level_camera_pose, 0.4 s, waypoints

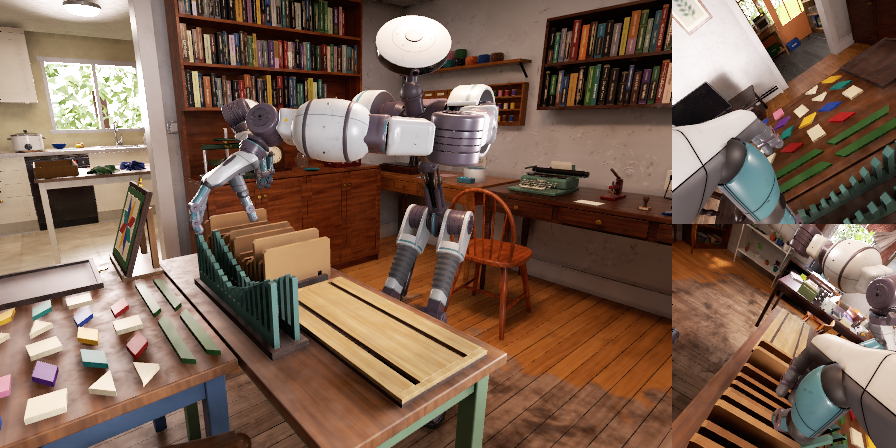R -246 204 1305, -1 100 0, 59 1 -81, 17, tips 21 39 153, 30 77 155, 6 77 154. L -272 239 941, 0 100 0, 80 0 60, 119, tips 21 14 152, 30 -130 154, 6 -130 154. Base. Camera 487, 0 26 97, 100 1 0
R438551576499600500559501419017t500500500i500500500m500500500 L432560485500600500580500560119t500500500i500500500m500500500 B500500500

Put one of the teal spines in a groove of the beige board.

R438551576499600501559501419018i500501500m500500501 L432567485500600501580500560109t500492501i500508501m500509500
